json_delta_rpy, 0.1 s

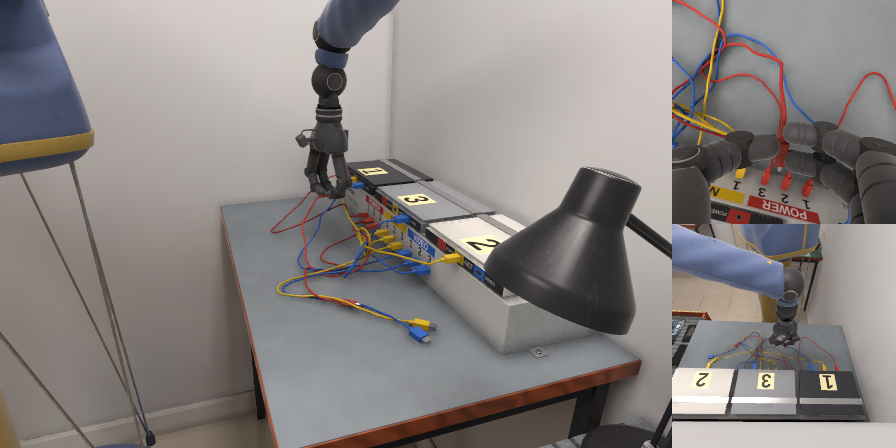R 612 -300 133, 0 2 -100, 21 98 2, 3, tips 0 -15 159, 15 8 159, -15 12 160. Camera -112 -1038 464, 66 65 -36, 70 -71 -1

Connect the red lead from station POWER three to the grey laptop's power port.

{"arm": {"position": {"x": 12.9, "y": -11.9, "z": -2.3}, "rotation": {"roll": -0.2, "pitch": -1.6, "yaw": -2.9}, "grip": 0.00}}
